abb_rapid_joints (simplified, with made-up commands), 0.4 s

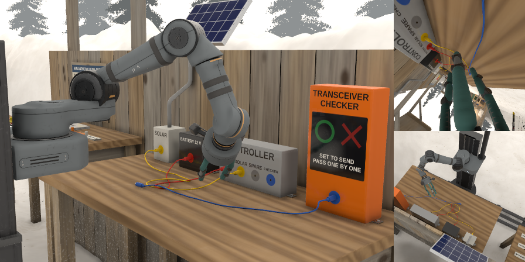R joints -4 62 55 102 29 76 -91, 532 -108 100, 39 68 -62, -29 -55 -79, 60. Torso joints 793. Base. Camera -384 -1150 452, 63 76 -16, 77 -64 0
MoveAbsJ [-3.8,61.9,55.4,102.3,28.6,76.3,-91.1], v10, fine, tool0;
g_MoveTo 60.4;
Set_torso [792.7];
Set_base [0.0,0.0,0.0];

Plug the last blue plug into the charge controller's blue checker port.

MoveAbsJ [-7.5,57.3,55.4,105.1,21.5,76.9,-96.0], v300, fine, tool0;
